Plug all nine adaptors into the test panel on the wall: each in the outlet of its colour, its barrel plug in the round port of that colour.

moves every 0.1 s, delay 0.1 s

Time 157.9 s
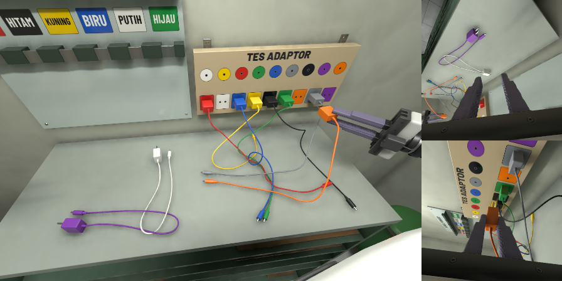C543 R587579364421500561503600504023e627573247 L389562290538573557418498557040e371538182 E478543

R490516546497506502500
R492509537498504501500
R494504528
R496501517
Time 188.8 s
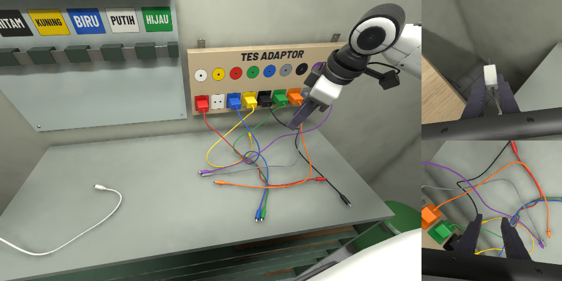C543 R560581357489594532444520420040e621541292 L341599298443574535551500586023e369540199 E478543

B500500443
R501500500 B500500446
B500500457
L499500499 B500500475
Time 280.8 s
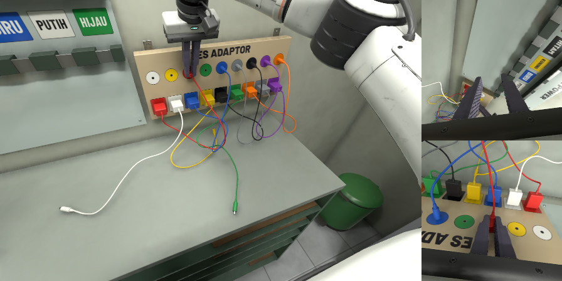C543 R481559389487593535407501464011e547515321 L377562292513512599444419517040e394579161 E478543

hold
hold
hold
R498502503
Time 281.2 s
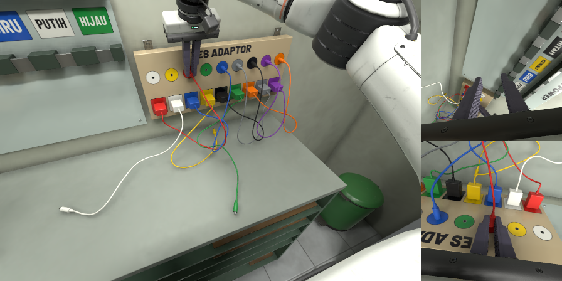C543 R482559389488593536407501464010e548514321 L377562292513512598444419517040e394579160 E478543

R499502502501500501515
R499502500
R500502499
hold
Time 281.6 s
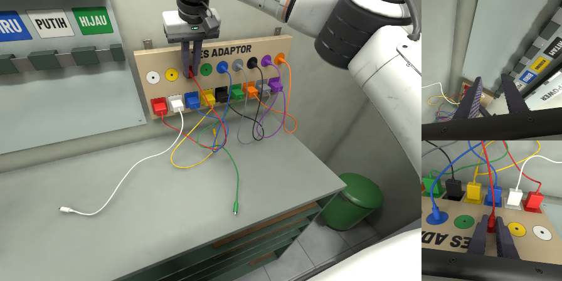C543 R482559388487592536407501464025e549514320 L377563292513512598444419517040e395579160 E478543

hold
R500500499
hold
hold
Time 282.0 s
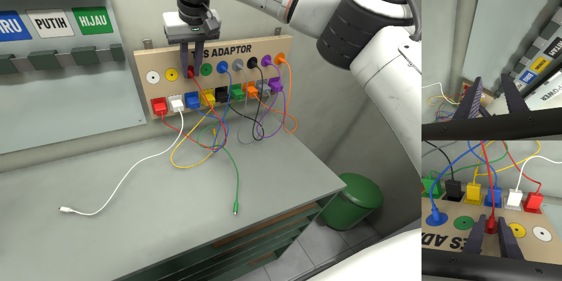C543 R482559388487592536407501464025e550515321 L377563292513512598444419517040e395579160 E478543

R502491494
R505482487499499500500
R509477476499495498500
R512479468498490496500
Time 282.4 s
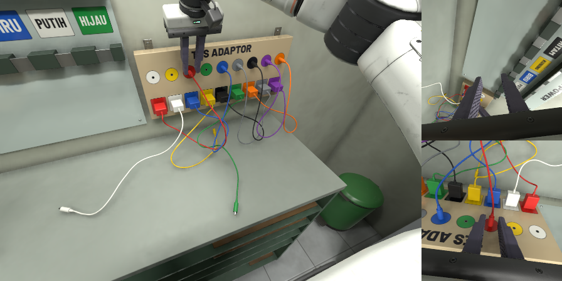C543 R484554384486592536407501463025e552513320 L377563292513512598444419517040e395579160 E478543

R513490466496482494500e521492497
R513504468495475493500e520498499
R511511473494472492500
R509512477494471493500
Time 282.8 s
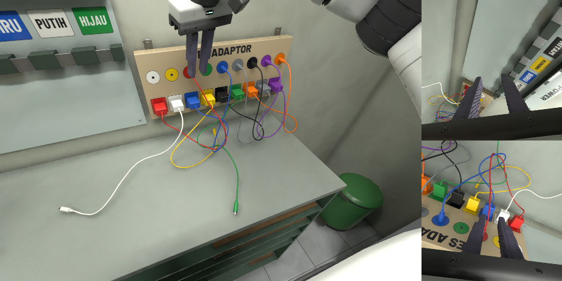C543 R489552370486595527423506437025e562510319 L377562292513512598444419517040e395579160 E478543

R508511479495471494500
R508511480495471495500
R508511480494471495500
R508512480494471496500e507506501
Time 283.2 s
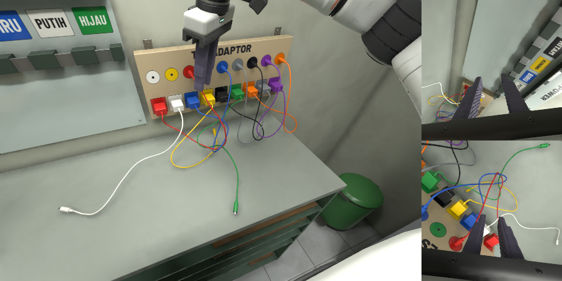C543 R493557361485598513458506409025e566513320 L377562292513512598444419517040e394579160 E478543

R508514479495470498500e510507501
R509515479495470499500
R510517478495471499500
R510519477495471500500
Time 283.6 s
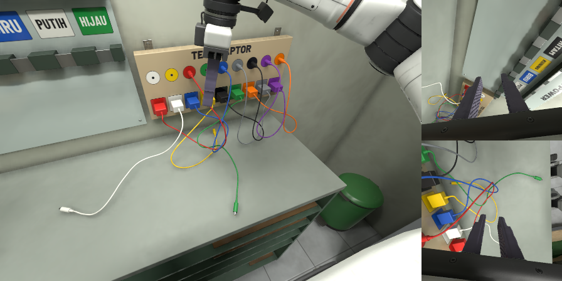C543 R497563352486599499503499400025e570517321 L377563292513512598444419517040e395579160 E478543

R510521476494471501500
R511523476494471502500
R511525475495472503500e514515499
R511527474495472504500e515515498
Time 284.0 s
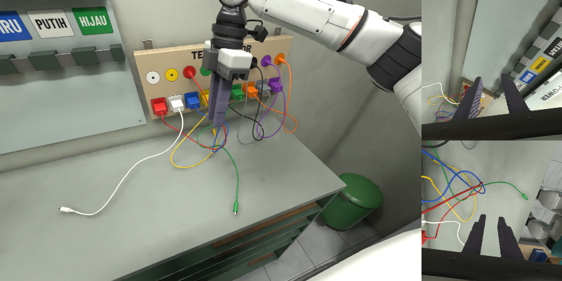C543 R502573341487598485545492411025e576525321 L377563292513512598444419517040e395579160 E478543

R512529473494472505500e514519498
R513531473494473506500e515520497
R513531471494473506500
R514532470494474507500
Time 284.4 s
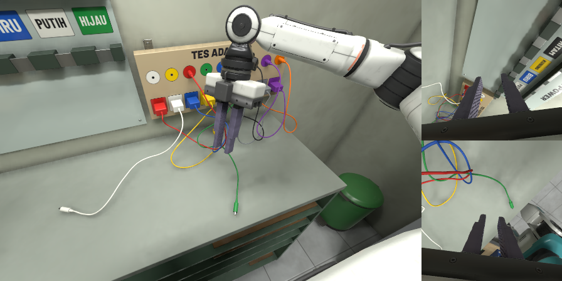C543 R507586329489595472578491438025e583532320 L377563292513512598444419517040e395579160 E478543

R514533469494475508500
R515533469495476508500
R513531473496481507500
R511528478497486505500
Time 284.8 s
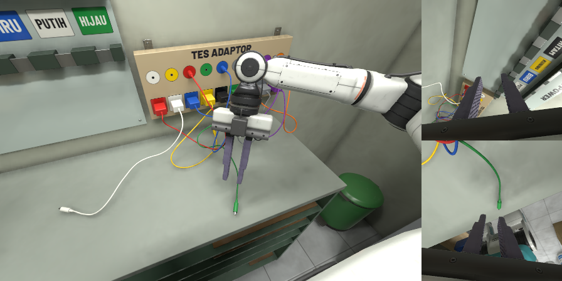C543 R514600315491591460596497472025e590542317 L377563292513512598444419517040e395579160 E478543

R506524488498492502500
R502519496e501505499
R500511500
hold
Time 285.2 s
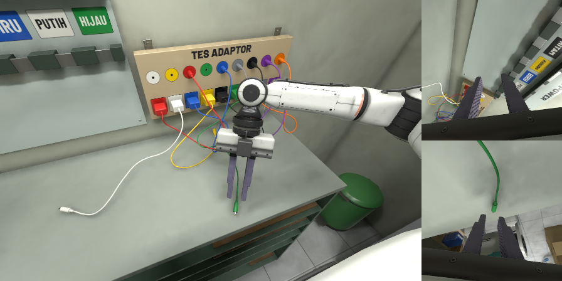C543 R516610311492590457598500482025e592546316 L377563292513512598444419517040e395579160 E478543

hold
hold
R500504498
R501510497500501501500
R502517496499502501500
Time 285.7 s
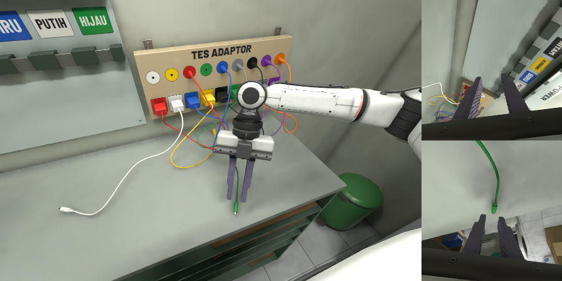C543 R516612310492590457598500481025e592547316 L377563292513512598444419517040e395579160 E478543

R502521497499503500500
R501520498500502500500
R500516499
R500511500
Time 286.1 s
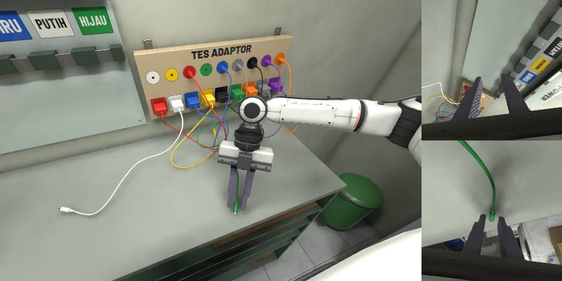C543 R517620309490590457598500478025e594550314 L377563292513512598444419517040e395579160 E478543

R500507500
hold
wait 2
R500500500500500500474
hold
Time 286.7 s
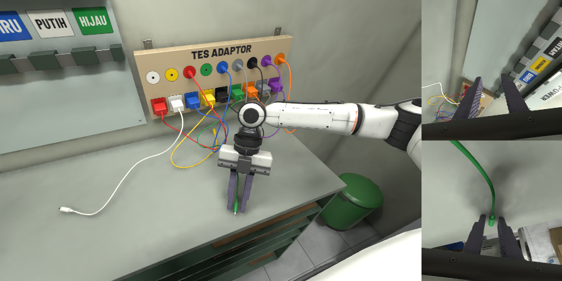C543 R517622309490590457598500478025e594552314 L377563292513512598444419517040e395579160 E478543

hold
hold
hold
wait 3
R500489500
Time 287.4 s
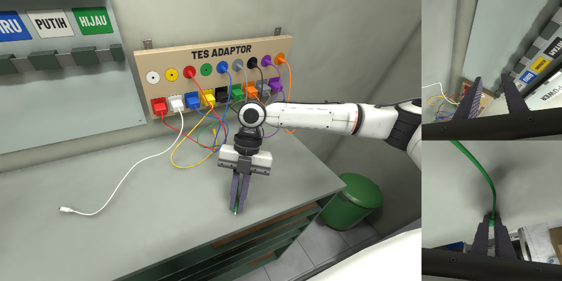C543 R517622309490590457598500478011e594552314 L377563292513512598444419517040e395579160 E478543

R499476500500501500500
R498462502501504499500e502481502
R496454505501508497500
R491456511502516494500
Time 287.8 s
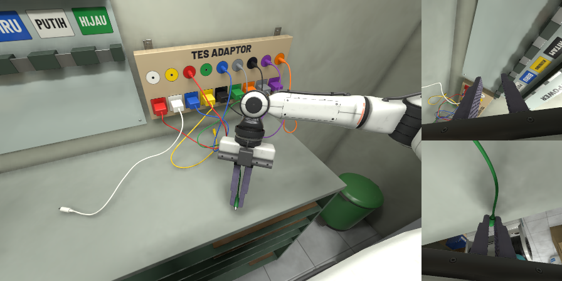C543 R516613310489590458597500476011e595547314 L377563292513512598444419517040e395579160 E478543

R487465516504523492500
R485473518504527492500
R486479520505528493500
R488482521505529493500
